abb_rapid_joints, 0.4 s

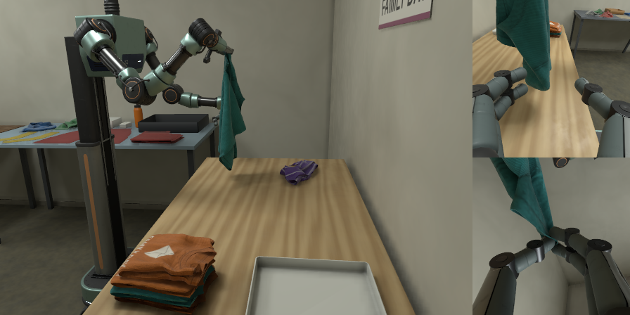R joints 41 18 93 91 -94 -116, 578 -119 566, 14 95 -26, -92 23 33, 0, tips 0 -4 142, 12 6 145, -12 7 145. L joints 21 4 65 78 -90 -5, 531 47 236, 1 -96 -27, -100 -1 0, 61, tips 0 39 146, 12 -38 146, -12 -38 146. Torso joints 892. Base. Camera 874 -1634 565, -16 95 -28, 99 16 -3
T_ROB_R: MoveAbsJ [41.2,18.1,92.8,91.2,-93.7,-115.6], vmax, fine, tool0;
T_ROB_R: g_MoveTo 0.0;
T_ROB_R: Set_thumb [0.0,-4.4,142.0];
T_ROB_R: Set_index [11.5,5.6,144.9];
T_ROB_R: Set_middle [-11.5,7.0,145.1];
T_ROB_L: MoveAbsJ [21.1,4.2,64.6,78.3,-89.9,-4.6], vmax, fine, tool0;
T_ROB_L: g_MoveTo 60.6;
T_ROB_L: Set_thumb [0.0,39.3,145.5];
T_ROB_L: Set_index [11.5,-38.4,146.5];
T_ROB_L: Set_middle [-11.5,-38.4,146.4];
Set_torso [891.8];
Set_base [0.0,0.0,0.0];

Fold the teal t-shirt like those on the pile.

T_ROB_R: MoveAbsJ [41.1,18.3,92.9,91.4,-93.6,-115.4], vmax, fine, tool0;
T_ROB_R: Set_thumb [0.0,12.2,132.2];
T_ROB_R: Set_index [11.5,-8.2,137.6];
T_ROB_R: Set_middle [-11.5,-8.6,137.2];
T_ROB_L: g_MoveTo 60.0;
T_ROB_L: Set_thumb [0.0,39.0,145.5];
T_ROB_L: Set_index [11.5,-38.8,146.4];
T_ROB_L: Set_middle [-11.5,-38.8,146.4];
Set_base [0.0,-0.1,0.0];
